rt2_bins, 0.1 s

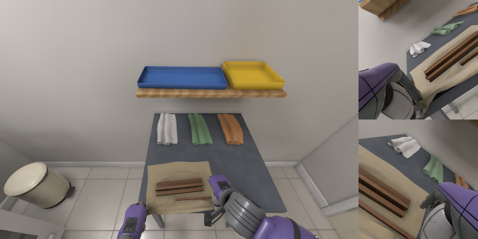R 308 -129 53, 1 0 -100, 100 8 1, 70, tips 15 -12 123, 15 101 125, 6 44 74, -10 40 66. L 246 129 19, 27 0 -96, -96 0 -27, 0, tips 16 -44 122, 20 -57 125, 4 -55 124, -13 -52 122. Base. Head 0 45. Camera 131 0 631, 71 0 -70, 0 -100 0

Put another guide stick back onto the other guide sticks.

0 128 127 128 128 128 128 75 128 130 128 127 126 129 128 128 128 128 128 128 128 128 128 128 128 128 255 128 128 128 128 128 128 128 128 128 128 128 128 128 128 128 128 128
